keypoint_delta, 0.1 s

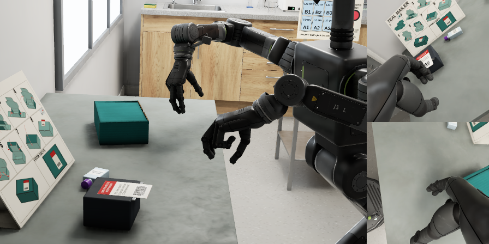R 46 508 1821, 41 91 8, -59 33 -74, 95, tips 15 -8 124, 24 102 125, 6 102 125, -10 40 66, -21 40 59. L 112 475 1252, -20 98 5, 97 20 -14, 35, tips 15 -22 124, 23 -72 126, 7 -72 125, -10 -40 66, -21 -39 59. Base. Camera 1490, 1 30 95, 100 -4 0

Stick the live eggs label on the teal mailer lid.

R500500500497502497502499503t500500500i500500500m501499500r500500500l499500499 L490497503438493489446468484t500500500r500500500l500500500 B500500500
